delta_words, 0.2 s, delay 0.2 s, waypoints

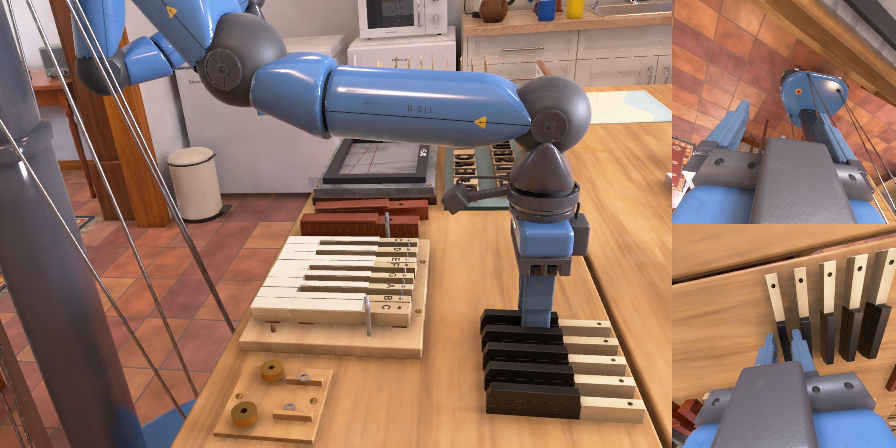R 191 381 534, 0 100 0, -17 0 -98, 24. L -186 284 1236, 0 100 0, 17 0 -99, 94. Base. Camera 1294, -4 43 90, 100 9 0

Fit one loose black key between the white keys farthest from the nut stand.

R down 1 tipaway 0 close 16 L down 1 tipaway 0 B500500500
